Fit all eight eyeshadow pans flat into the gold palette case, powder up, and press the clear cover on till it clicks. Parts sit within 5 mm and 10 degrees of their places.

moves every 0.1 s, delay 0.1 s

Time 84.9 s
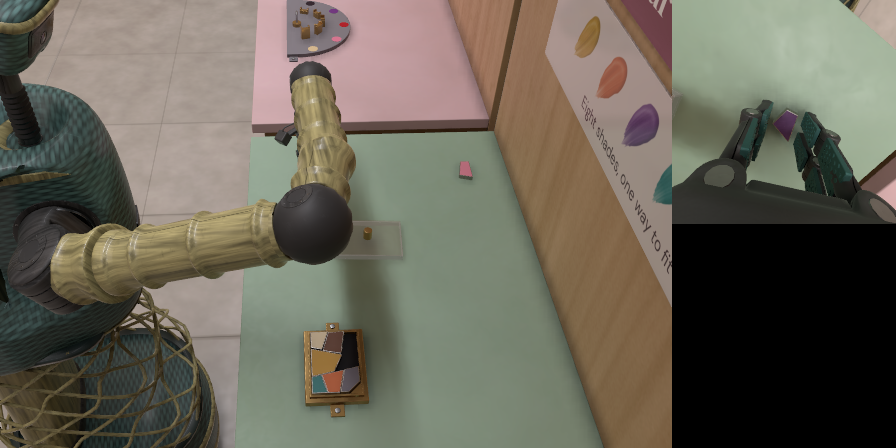C545 R485753548500600500468500595040e490675429

R500506500
hold
hold
hold
R500500501500500500485
hold
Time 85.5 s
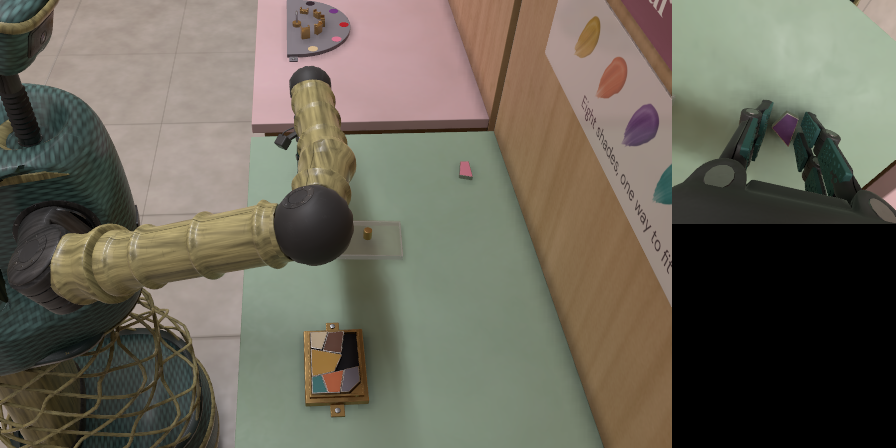C545 R485755548500600500468500595040e490676429

hold
hold
hold
R500500500500500500493
R500500500500500500504
hold
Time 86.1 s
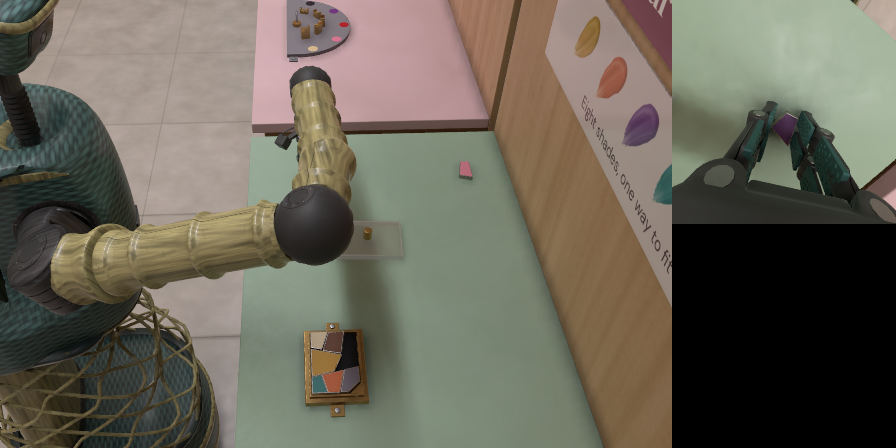C545 R485755548500600500468500595029e490676429

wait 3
R500495500
R500488500e498498498
R500479497500502500500e495494495
R500472493500506500500e492488490
R502472483500513500500e488486481
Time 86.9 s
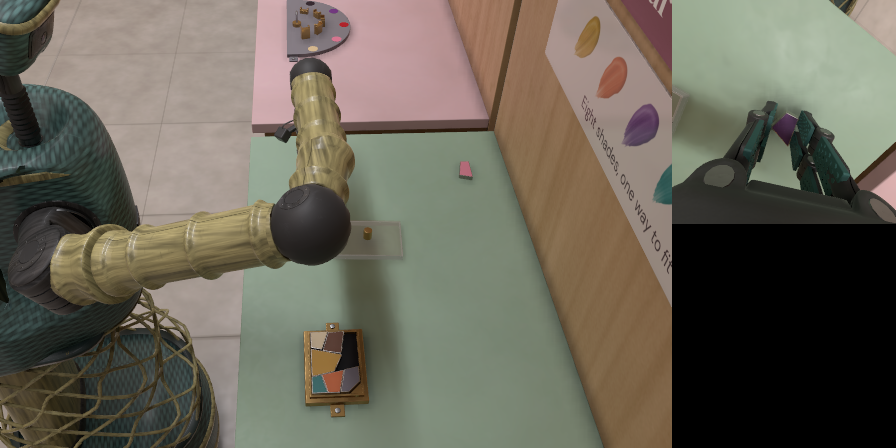C545 R485746546500600500472500596029e488673426

R504477472500521500500e484488471
R506486459500530500500e480491460
R508494450500537500500e478494453
R508498445500541500500e475497450
R508499444499543500500e473500449
